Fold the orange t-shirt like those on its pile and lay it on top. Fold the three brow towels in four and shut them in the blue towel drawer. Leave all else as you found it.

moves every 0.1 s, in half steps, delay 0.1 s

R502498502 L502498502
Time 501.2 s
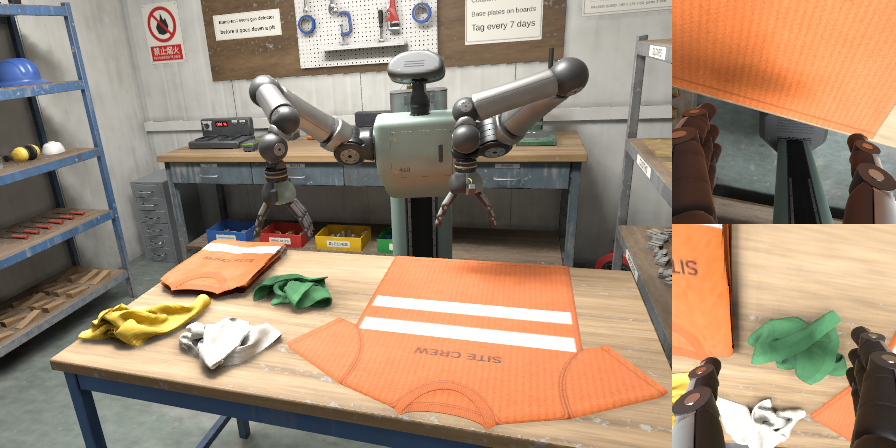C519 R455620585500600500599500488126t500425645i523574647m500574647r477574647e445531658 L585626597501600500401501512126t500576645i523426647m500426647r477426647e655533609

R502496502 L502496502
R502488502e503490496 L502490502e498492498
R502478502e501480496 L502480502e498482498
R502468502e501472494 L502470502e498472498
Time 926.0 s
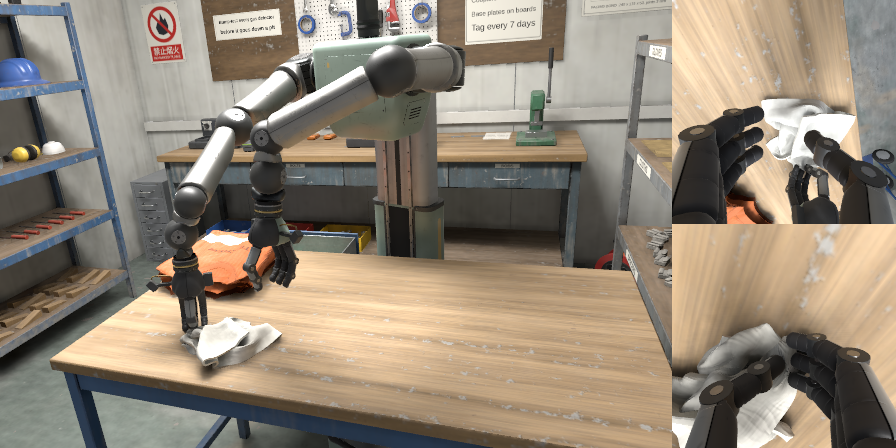C519 R402656526499599488478512597004t500492641i523511645m500514645r477509644e431547596 L456620508490599490431486429041t500530645i523472647m500471647r477471647e528514513

Rt500506498i500496499m500492498r500498500
Rt500506498r500498500
hold
Rt500507497i500496499
Rm500491497r500498499
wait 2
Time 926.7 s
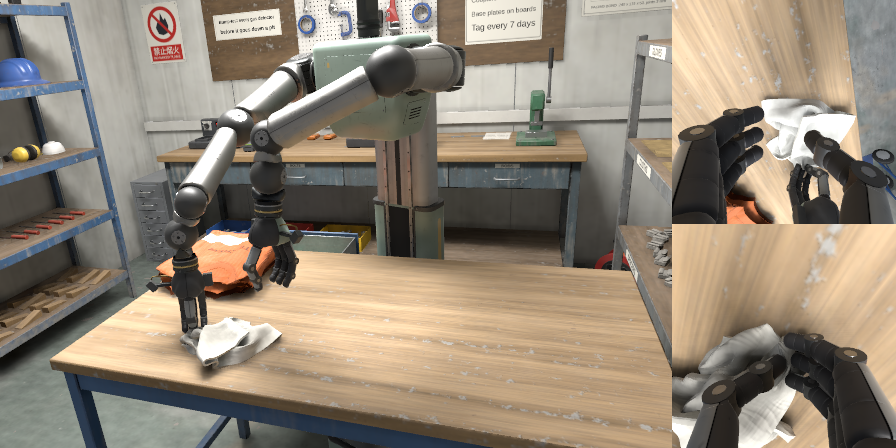C519 R402656526499599488478512597003t500493641i523509644m500514646r477506644e432547596 L456620508490599490431486429041t500530645i523472647m500471647r477471647e528514513

R503494505500502500500r500499500
R505488507500506500500
R505482507500508500500t500507497
R503478509500508500500m500490497
R502474511500506500500i500498500r500499500
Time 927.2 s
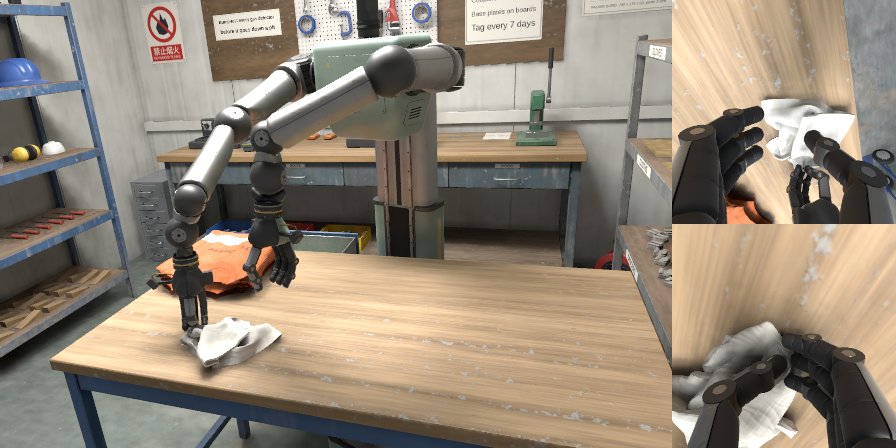C519 R403654526499599488481512598002t500494641i523507644m500514646r477506644e429545597 L456620508490599490431486429041t500530645i523472647m500471647r477471647e528514513

R504470509500506500500t500507497
R504470509500508500500
R504470509500508500500i500499500m500490497r500499500
R504472511500508500500
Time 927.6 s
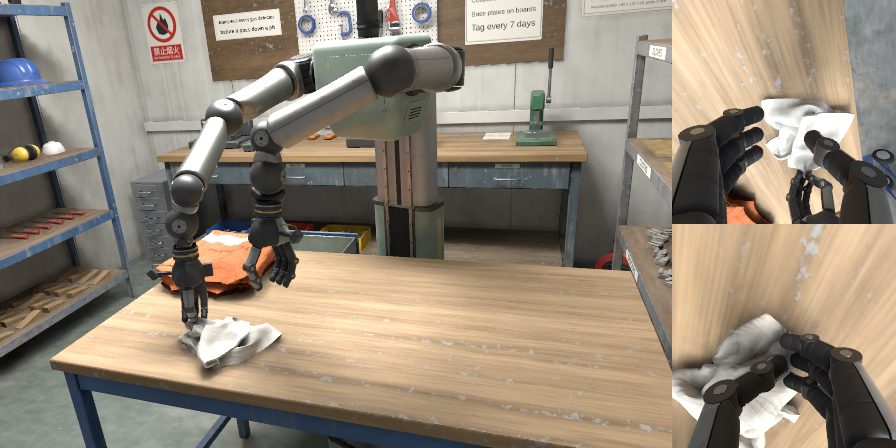C519 R403649527498599488487512598002t500494641i523505644m500514646r477505644e424540599 L456620508490599490431486429041t500530645i523472647m500471647r477471647e528514513

R503470509500508500500t500508497i500499500m500489497r500499500
R502470511500512500500r500499500
R504468513500516500500i500499500r500498500
R503464517502518498500t500509496i500498500m500488496
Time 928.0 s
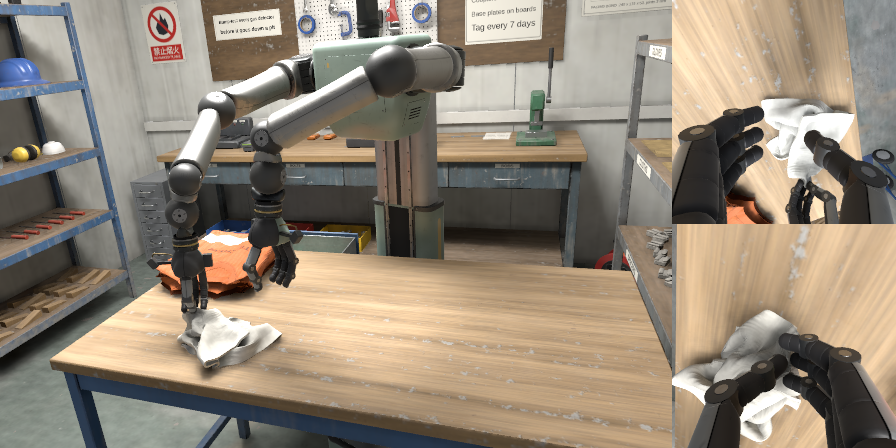C519 R403643528497599488494512599001t500495642i523504644m500514647r477504644e419535602 L456620508490599490431486429041t500530645i523472647m500471647r477471647e528514513

R503462517502518498500
R505460519502518498500r500498500
R506460521502518498500t500509496m500487496
R504462521500518500500i500499500
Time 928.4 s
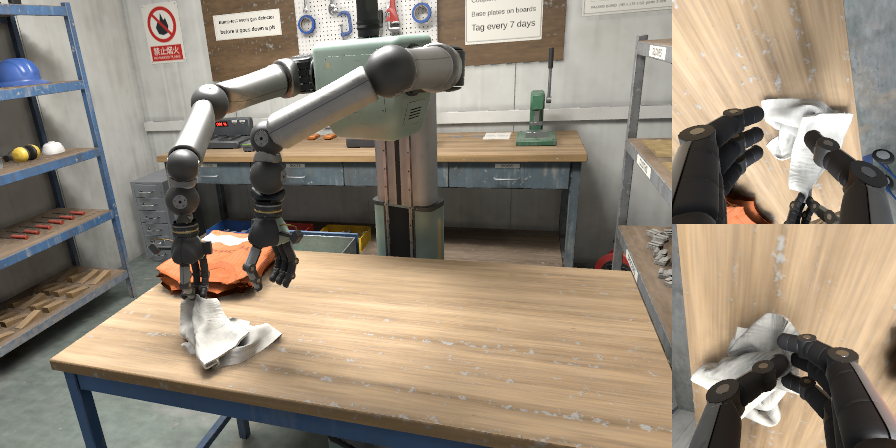C519 R404635531496599490507510599001t500495642i523503644m500514647r477503644e414530606 L456620508490599490431486429041t500530645i523472647m500471647r477471647e528514513

R504462521500518500500
R502466521502518498500t500510495i500499499m500486495r500499499
R503470517502518498500i500499499
R504476513502518498500
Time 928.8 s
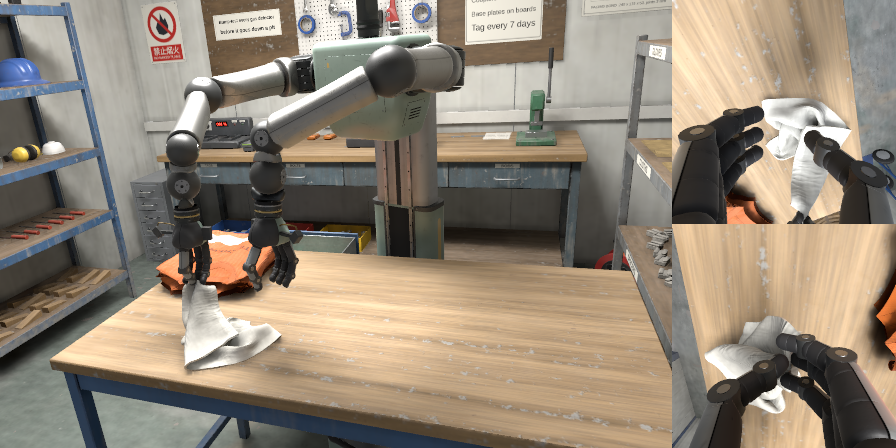C519 R404628535495599491521510597001t500496642i523502644m500514648r477502644e410526610 L456620508490599490431486429041t500530645i523472647m500471647r477471647e528514513

R504482511502518498500r500499500
R503490507
R501496504500504500500
hold
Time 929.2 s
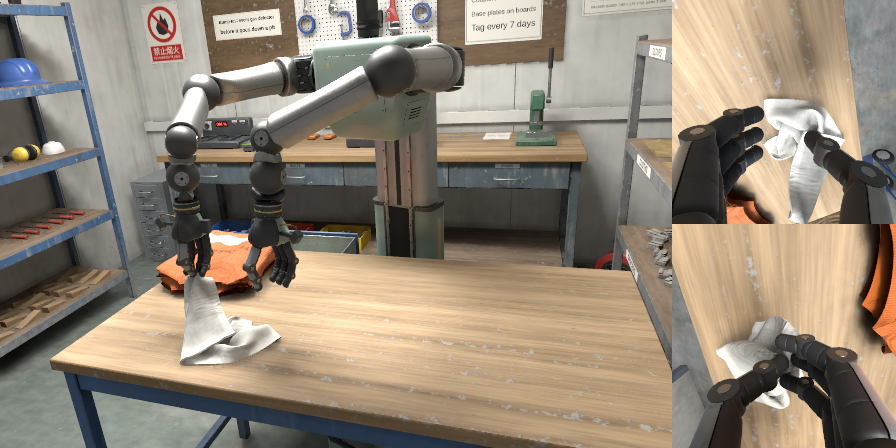C519 R405624537495600493532508594001t500496642i523501643m500514648r477501643e409524611 L456620508490599490431486429041t500530645i523472647m500471647r477471647e528514513

R502498502
hold
hold
R502498500
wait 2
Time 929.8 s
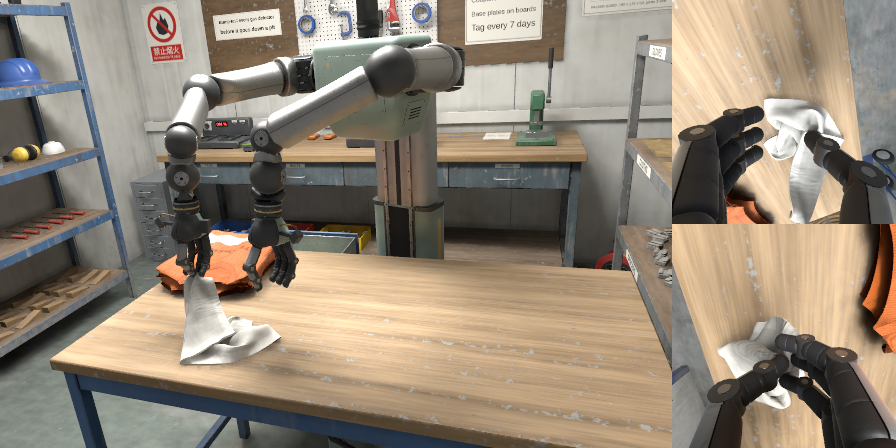C519 R404624537495600493533508594001t500496642i523501643m500514648r477501643e409524611 L456620508490599490431486429041t500530645i523472647m500471647r477471647e528514513

hold
R506490503498502502500 L503500509499490504500t500501500
R507482505495504503500 L501504516499482508500i500499500m500499500r500499500
R507474507495504503500 L502506523499478508500t500502500
R508470510495504503500 L501508527501478508500t500501500
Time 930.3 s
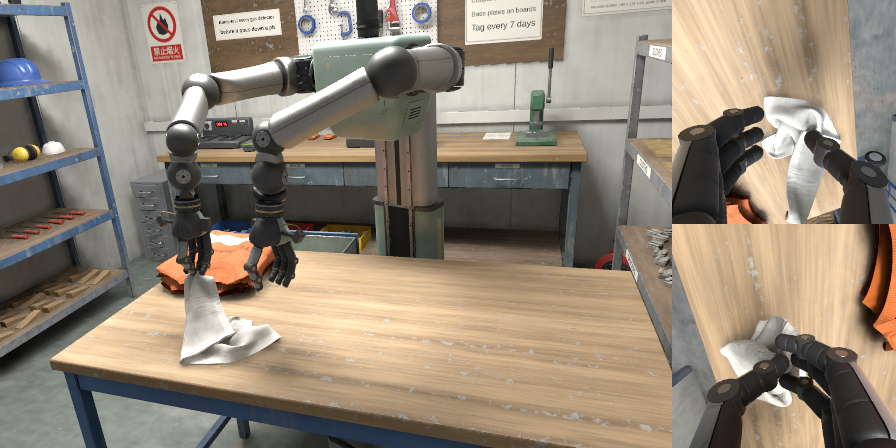C519 R405622537494599491534510594001t500496642i523501643m500514648r477501643e408524613 L455621510488599489437484424041t500530645i523471647m500471647r477471647e529515513

R510468510495504503500 L501510531500478510500t500502500i500498500m500498500r500498500
R512466510495504503500 L500510533498478510500t500501500m500499500r500499500
R512462510495506503500 L502512533499478508500t500502500i500498500m500498500r500498500
R512460510 L500512535499478508500t500501500r500499500
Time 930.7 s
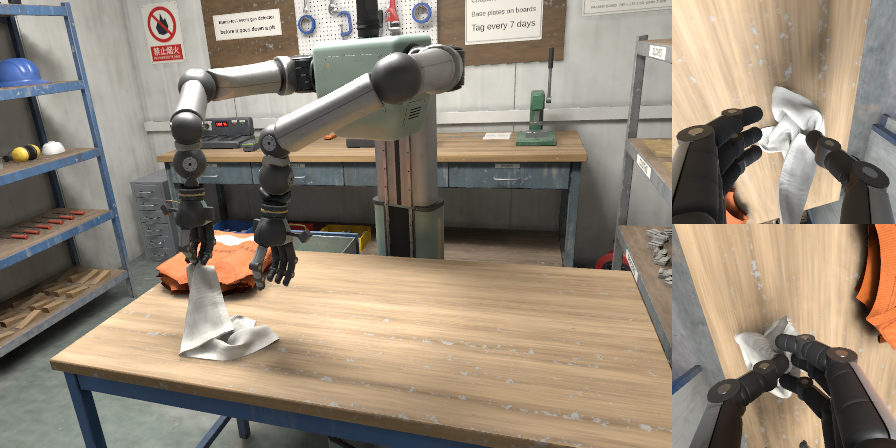C519 R407616539491599488536514592001t500496642i523501643m500514648r477501643e405520617 L455623516484598486452480415044t500532645i523470647m500470647r477470647e531518512

R514460511498504502500 L499510536499478508500t500502500i500498500m500498500r500498500
R512460510495506503500 L499512536501478508500i500499500
R512464510495504503500m500485495 L500512535500478510500t500503500i500498500m500498500r500497500
R513466508495504503500 L500510533498478510500t500501500i500499500m500499500r500499500
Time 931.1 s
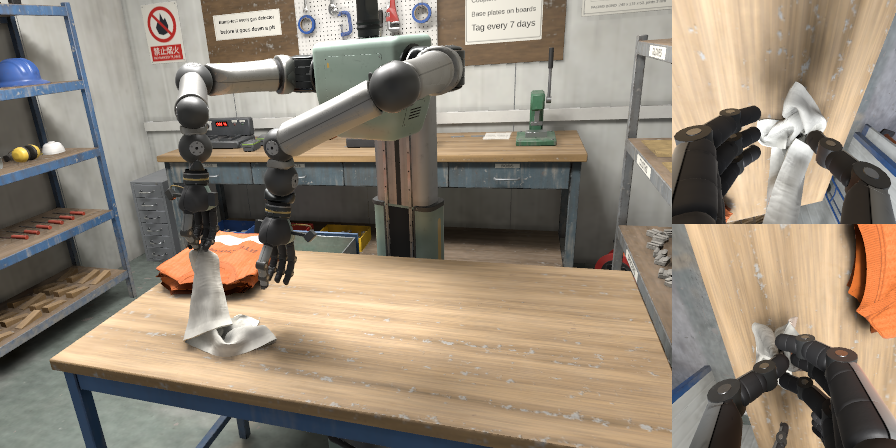C519 R409608541489598486540518590000t500496642i523501643m500514648r477500643e403516620 L455626523481597482468477408047t500533645i523468647m500468647r477468647e530522512

R511468508495504503500e499480504 L501508529499478508500t500503500i500497500m500498500r500498500
R511472508495504503500e499480506 L500506524499478508500t500501500i500499500r500499500
R509478508496504501500i500499500e499484504 L502506521501476508500t500503500i500497500m500497500r500497500
R507484505498504502500e502484500 L503506517501478508500
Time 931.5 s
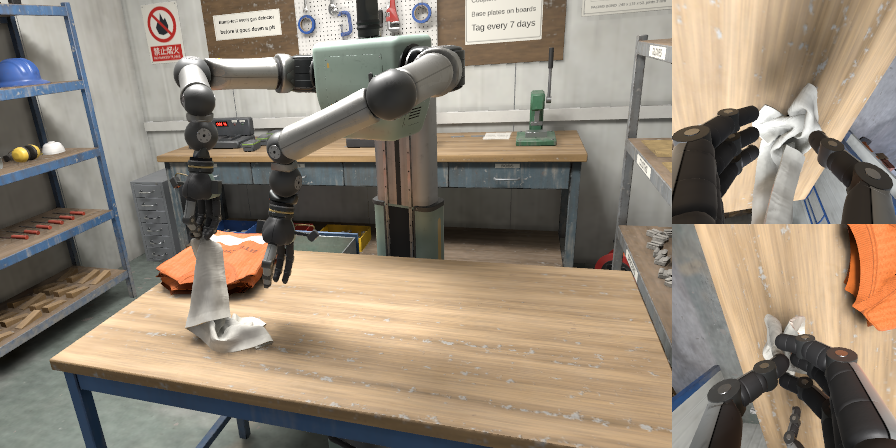C519 R411601542486597482542522588000t500496642i523501643m500514649r477500643e402512623 L454628529478595478485474405050t500535645i523466647m500467647r477467647e528526514

R504490503498504502500 L501502508499488506500
hold
L502498500
hold
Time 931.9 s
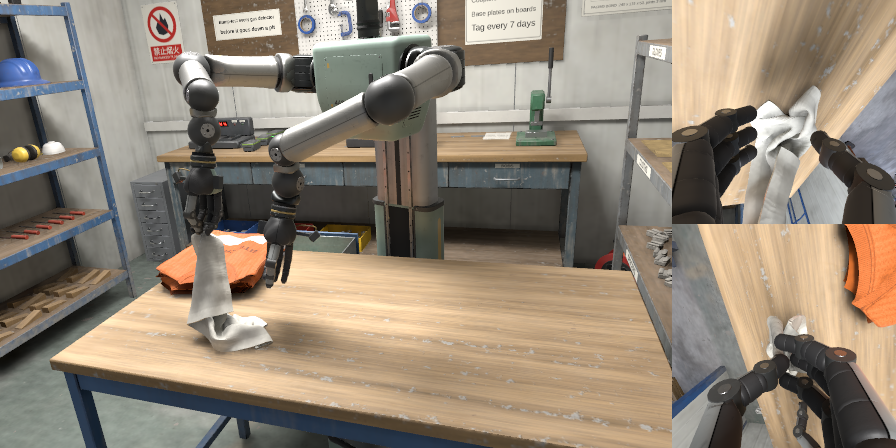C519 R412599543485597481544524587000t500496642i523500643m500514649r477500643e401509623 L454629531476594475496474404054t500537645i523465647m500465647r477465647e527528514

hold
L502498502500498502500
L497500504497494508500
L491502504494490513500t500499500i500501500m500501500r500501500
L483504505491490515500
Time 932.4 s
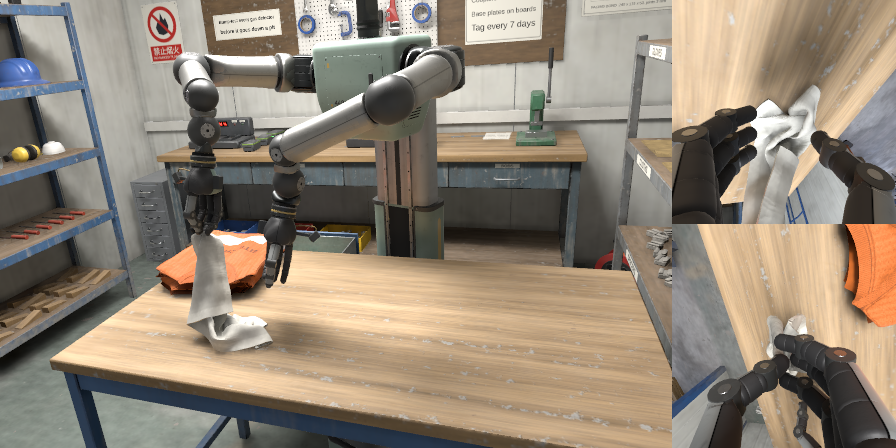C519 R412599543485597481544524587000t500496642i523500643m500514649r477500643e401509623 L453629531474593474499473404054t500537645i523465647m500465647r477465647e527528514

L479504506491490517500
L476504508491488517500e482512511
L474506509493488517500
L472506509493488517500i500501500r500501500
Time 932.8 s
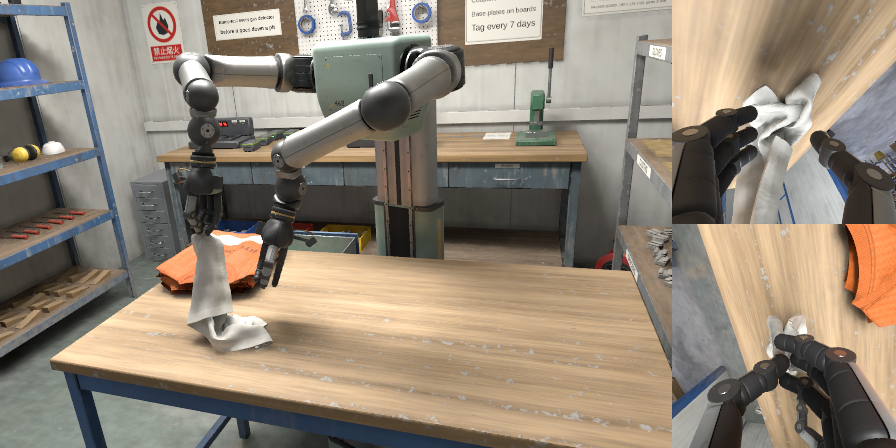C519 R412599543485597481544524587000t500496642i523500643m500514649r477500643e401509623 L449630532466588466510467406053t500536645i523465647m500465647r477465647e524531516

L474506508491488517500
L476504508491488517500t500499500m500501500
L481504507493488517500i500501500m500502500r500501500
L485502505493488517500t500496500i500502500r500502500
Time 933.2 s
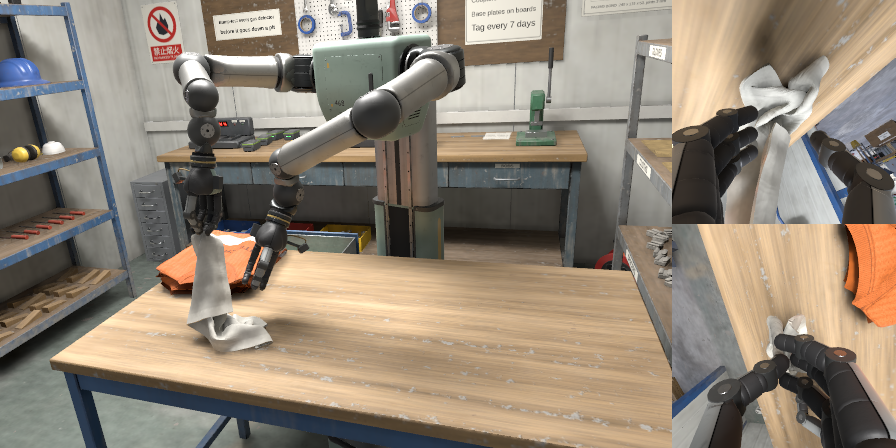C519 R412599543485597481544524587000t500496642i523500643m500514649r477500643e401509623 L442632533459581457523464410053t500536645i523466647m500465647r477466647e520536520

L491502504491490515500t500499500i500501500r500501500
L495500503494494511500
hold
hold
